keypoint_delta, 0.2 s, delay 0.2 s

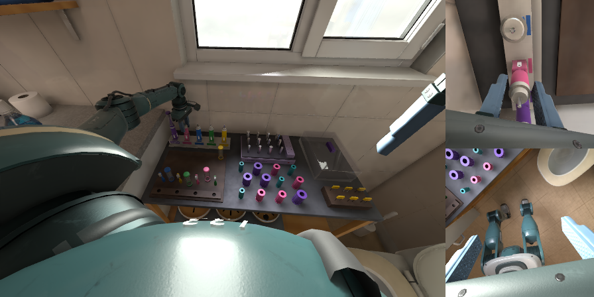R 267 138 105, 0 100 0, 85 0 -53, 110. L -201 503 628, 0 100 0, -38 0 -93, 35. Base. Head 32 47. Camera 605, 0 73 68, 100 0 0

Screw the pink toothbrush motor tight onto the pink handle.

L500501500545499506455499493 B500500500
